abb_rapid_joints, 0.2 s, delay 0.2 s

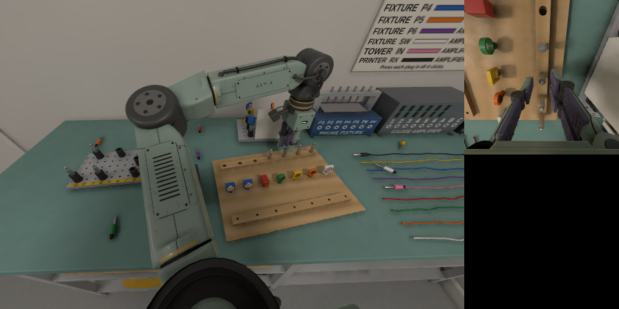R joints -14 110 79 100 -111 -97 3, 603 -306 74, 0 0 -100, 100 -3 0, 28. Torso joints 569. Base. Camera 235 -20 452, 69 -18 -70, -25 -97 0
MoveAbsJ [-14.1,109.8,79.2,99.6,-111.3,-96.8,3.3], vmax, fine, tool0;
g_MoveTo 27.8;
Set_torso [568.8];
Set_base [0.0,0.0,0.0];

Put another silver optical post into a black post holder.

MoveAbsJ [-14.4,108.8,81.1,101.0,-110.1,-94.8,3.0], vmax, fine, tool0;
Set_torso [569.8];
Set_base [-0.2,0.0,0.0];
